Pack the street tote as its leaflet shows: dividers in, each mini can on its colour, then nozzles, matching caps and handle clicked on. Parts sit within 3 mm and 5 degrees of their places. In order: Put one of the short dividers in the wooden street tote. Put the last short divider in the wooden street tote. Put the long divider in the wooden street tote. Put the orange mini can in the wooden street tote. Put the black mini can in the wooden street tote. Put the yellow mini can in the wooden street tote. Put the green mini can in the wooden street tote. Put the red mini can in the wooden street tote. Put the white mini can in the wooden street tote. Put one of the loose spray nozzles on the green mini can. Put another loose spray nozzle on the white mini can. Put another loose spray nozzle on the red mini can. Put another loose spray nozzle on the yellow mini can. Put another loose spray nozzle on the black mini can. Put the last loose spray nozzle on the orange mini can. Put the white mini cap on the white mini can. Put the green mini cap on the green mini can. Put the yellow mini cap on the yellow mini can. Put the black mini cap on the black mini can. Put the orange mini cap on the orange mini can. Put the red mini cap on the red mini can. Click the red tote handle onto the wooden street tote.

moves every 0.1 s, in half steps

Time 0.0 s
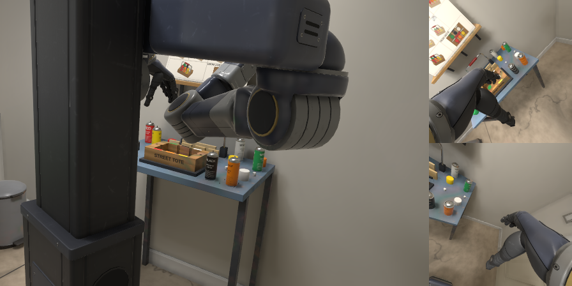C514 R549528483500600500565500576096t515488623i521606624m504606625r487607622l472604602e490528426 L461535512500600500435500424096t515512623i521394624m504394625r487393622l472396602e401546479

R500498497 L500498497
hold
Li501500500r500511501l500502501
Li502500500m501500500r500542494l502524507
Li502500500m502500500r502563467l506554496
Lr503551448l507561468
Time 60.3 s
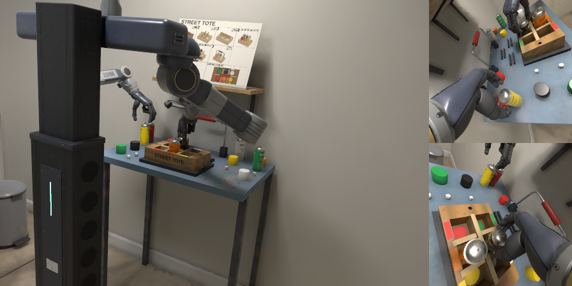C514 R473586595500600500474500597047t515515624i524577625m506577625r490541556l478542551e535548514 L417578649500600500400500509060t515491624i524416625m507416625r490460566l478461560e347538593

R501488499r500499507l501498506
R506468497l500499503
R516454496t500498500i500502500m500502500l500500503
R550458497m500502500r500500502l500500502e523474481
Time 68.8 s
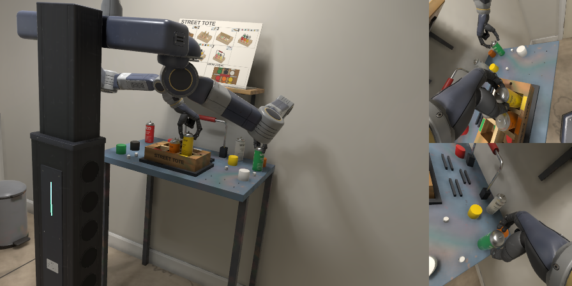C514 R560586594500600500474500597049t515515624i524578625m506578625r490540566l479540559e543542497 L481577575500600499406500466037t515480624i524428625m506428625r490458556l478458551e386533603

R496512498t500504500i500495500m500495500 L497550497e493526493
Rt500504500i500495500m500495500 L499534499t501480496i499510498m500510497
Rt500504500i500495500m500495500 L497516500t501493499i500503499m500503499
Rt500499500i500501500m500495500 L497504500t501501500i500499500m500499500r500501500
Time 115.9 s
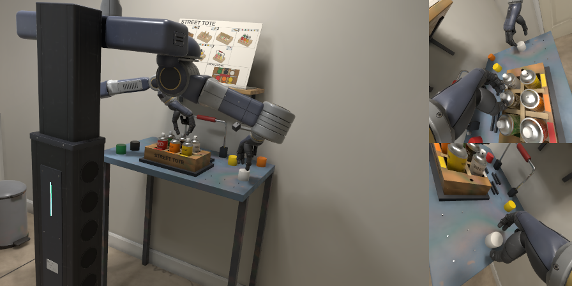C514 R539594559500600500474500596060t515509624i524584625m506584626r490540566l478539560e541532458 L473576594505600500400506492025t516473624i524433626m506433625r490460566l479461559e368545598

L499498499500486500500
L499498499500486500500
L497500500500486500500
L497500500500486500500
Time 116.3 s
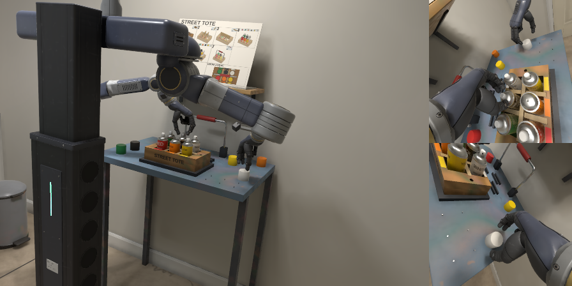C514 R540594559500600500474500596060t515509624i524584625m506584626r490540566l478539560e541532458 L473576594505600501402505481025t516473624i524433626m506433625r490460566l479461559e369546598

L497498500500486500500
L499498499500486500500
L499500499501486499500
L497500500501486499500e504498502
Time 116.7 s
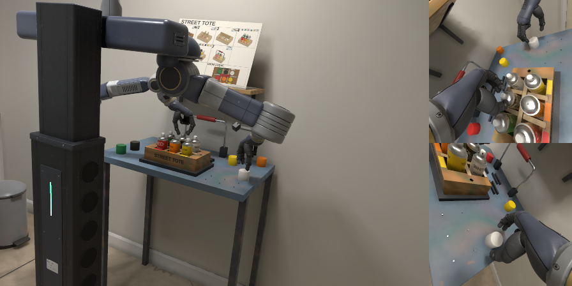C514 R540594559500600500474500596060t515509624i524584625m506584626r490540566l478539560e541532458 L473576594505600502405506471025t516473624i524433626m506433625r490460566l479461559e370547597

L497500500500486500500
L497500500500488500500
L499500499500488500500
L499498499500486500500
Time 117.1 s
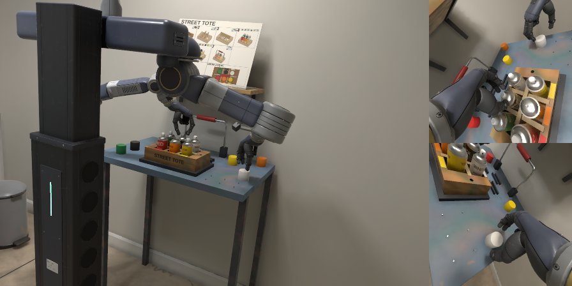C514 R539594559500600500474500596060t515509624i524584625m506584626r490540566l478539560e541532458 L473577595505600502408506461025t516473624i524433626m506433625r490460566l479461559e371547597

L499498499500486500500
L496500498500486500500
L496500498500486500500
L499500499500486500500
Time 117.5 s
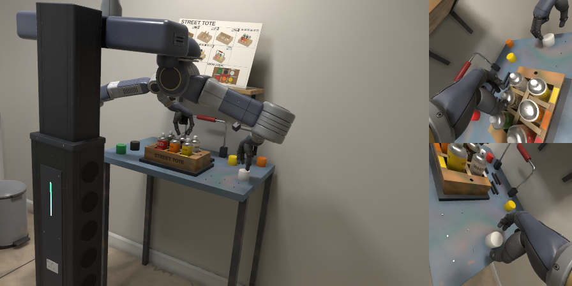C514 R540594559500600500474500596060t515509624i524584625m506584626r490540566l478539560e541532458 L473577595505600502412506452025t516473624i524433626m506433625r490460566l479461559e373548597

L499498499500486500500
L497498500500486500500
L497498500500486500500
L497500500500486500500
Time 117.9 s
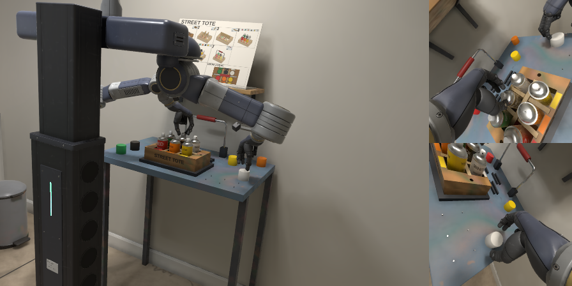C514 R540594559500600500474500596060t515509624i524584625m506584626r490540566l478539560e541532458 L473577595505600503418505443025t516473624i524433626m506433625r490460566l479461559e376548597

L497500500501486501500
L499500499501486501500
L499498499500486500500e511496503
L497498500500488500500
